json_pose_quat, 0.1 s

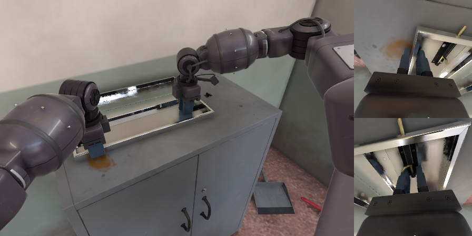R 691 -326 16, 1 0 -100, -92 38 0, 18. L 754 2 21, 0 0 -100, 92 -38 0, 18. Camera 306 199 460, 50 -62 -60, -77 -63 1
{"right": {"position": [0.691, -0.326, 0.016], "rotation": [0.004, -0.556, 0.831, 0.000], "gripper": 0.018}, "left": {"position": [0.754, 0.002, 0.021], "rotation": [0.001, 0.832, 0.555, 0.000], "gripper": 0.018}}

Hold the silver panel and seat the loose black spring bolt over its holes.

{"right": {"position": [0.690, -0.326, 0.016], "gripper": 0.058}, "left": {"position": [0.754, 0.001, 0.022], "rotation": [0.002, 0.832, 0.555, 0.001], "gripper": 0.058}}
